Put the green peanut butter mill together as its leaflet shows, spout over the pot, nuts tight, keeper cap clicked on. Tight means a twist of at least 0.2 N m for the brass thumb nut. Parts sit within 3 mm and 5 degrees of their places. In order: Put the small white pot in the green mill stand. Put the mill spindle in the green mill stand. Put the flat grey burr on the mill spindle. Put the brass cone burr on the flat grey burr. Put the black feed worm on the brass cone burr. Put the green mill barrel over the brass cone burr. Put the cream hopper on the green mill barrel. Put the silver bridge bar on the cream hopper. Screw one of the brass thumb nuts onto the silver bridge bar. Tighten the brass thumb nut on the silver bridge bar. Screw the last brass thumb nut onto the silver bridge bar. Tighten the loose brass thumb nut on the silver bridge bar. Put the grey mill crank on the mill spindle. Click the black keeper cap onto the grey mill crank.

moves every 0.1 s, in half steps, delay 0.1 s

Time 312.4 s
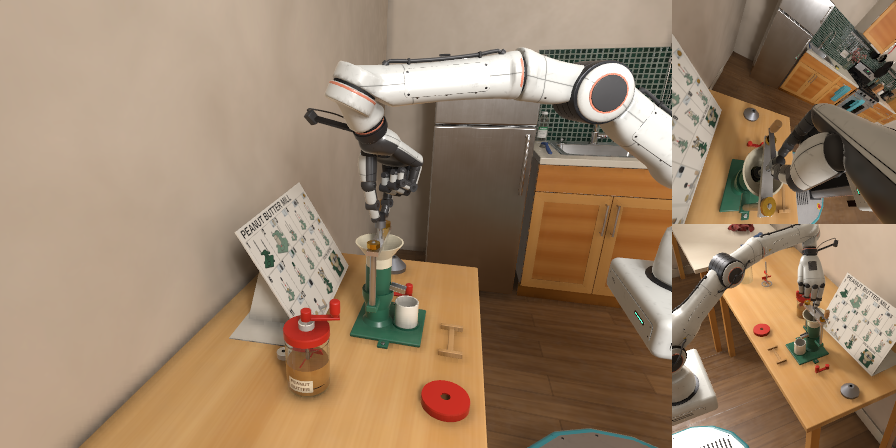C520 R523572466499600500563501578005t522547677i522584678m509564589r486561579l469560572e610510438

R503514503
hold
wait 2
R504512502500510497500
R504512502500518497500
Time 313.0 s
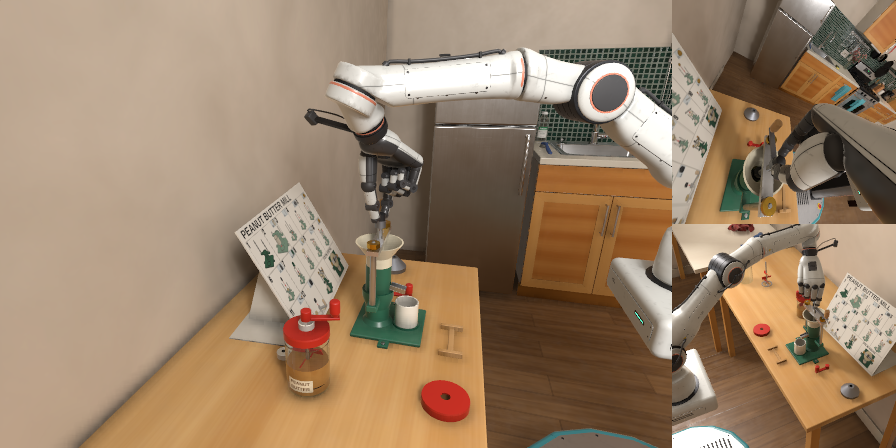C520 R523573466498600500563501578005t522547677i522584678m509564589r486561579l469560572e611510438

R503514503499514499500
hold
R503512503
hold
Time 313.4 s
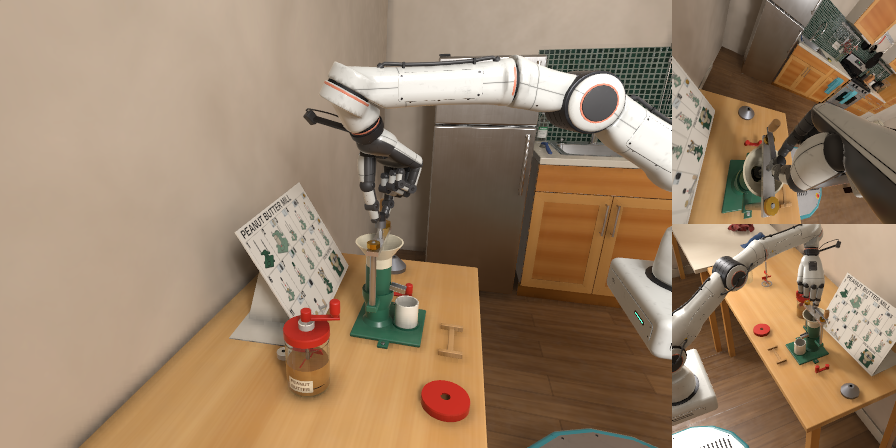C520 R523573466499600500569501572005t520548677i522584678m509564589r486561579l469560572e608514439

hold
R504512502500508500500
R504512502501514499500
R501512501500512497500
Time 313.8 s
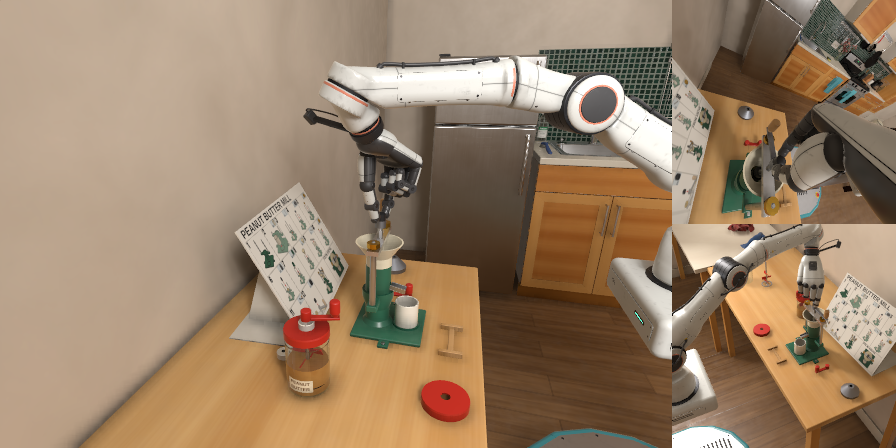C520 R523573466498600500571501571005t520548677i522584678m509564589r486561579l469560572e607515439

hold
hold
R504512502
hold
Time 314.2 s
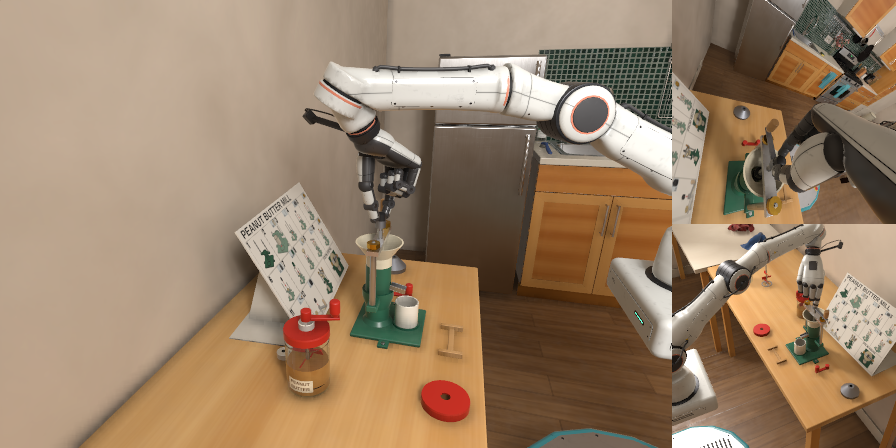C520 R523573466499600501574500567005t520548677i522584678m509564589r486561579l469560572e605519440

hold
R501498501500500500500
hold
hold
R504500502
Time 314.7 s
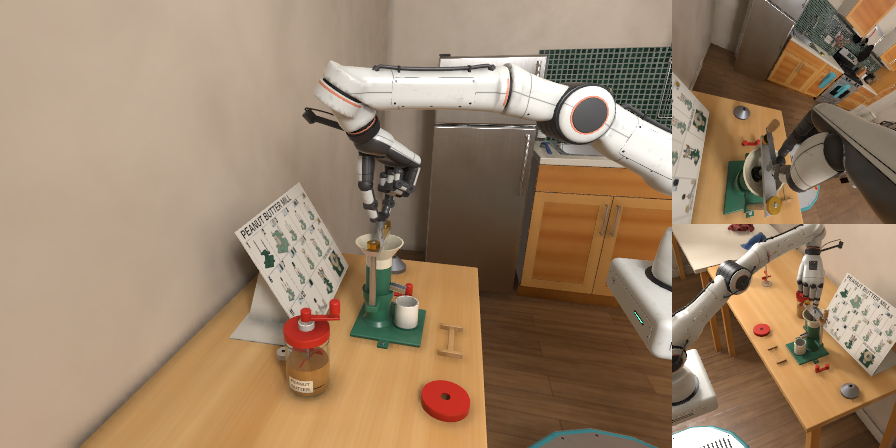C520 R523573466499600501574500567005t521548677i522584678m509564589r486561579l469560572e605519440

R504498502
hold
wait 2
Rt504519494
Rt502509497i502491497
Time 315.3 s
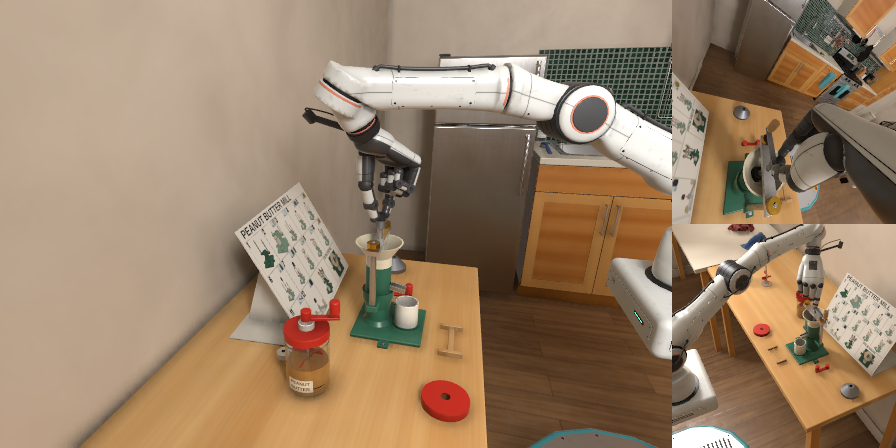C520 R523572466499600501574500567005t521548677i522584678m509564589r486561579l469560572e605519440

Rt499500500i500501500
Rt500499500
Rt499499500i499502500r501500500l499500500
Rt500498500i499502500
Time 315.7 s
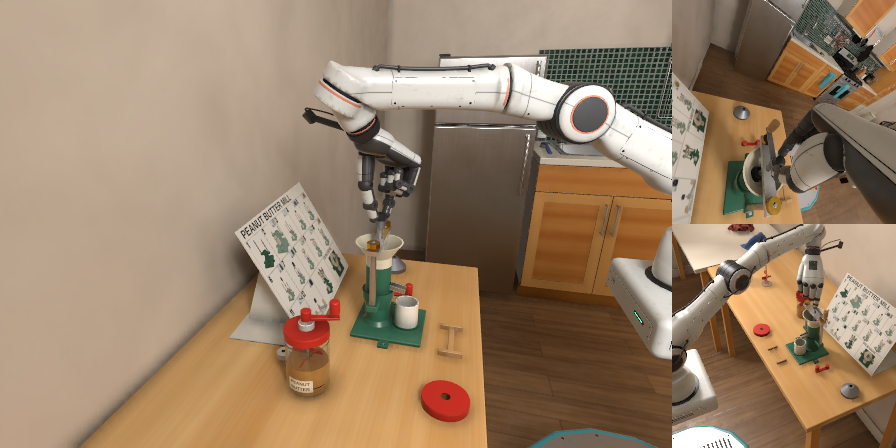C520 R523572466499600501574500567008t521545677i522586679m509564589r486561579l468560572e605519440

Rt500497500i499503500
Rt500493500i499508500m500500503r499497504l502498505
Rt501489499i500512499m500498510r499497509l501499505
Rt501485499i500515499m500499507r500497509l501498505
Rt501484500i500516500m500497507r500499503l502497505
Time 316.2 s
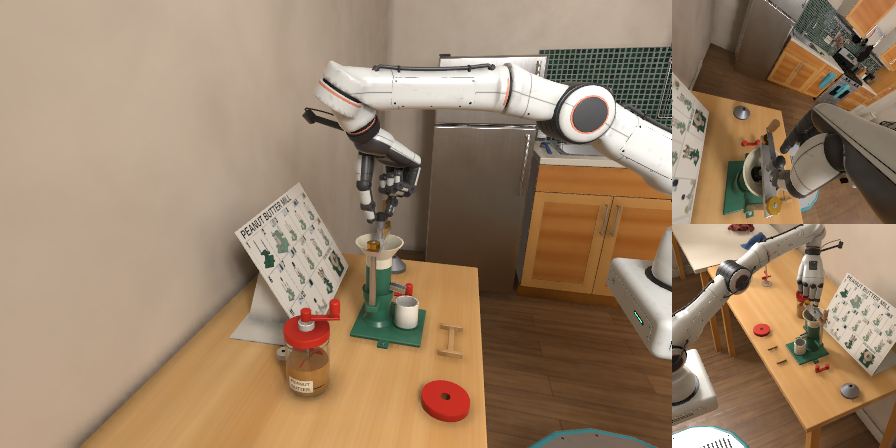C520 R523572466499600501574500567022t521536677i521597678m510562596r486558586l469558577e605519440

Rt500487500i500513500m499500508r500500503l502497505
Rt500492500i500508500r500500503l501499505
hold
Rr500500503l500500502
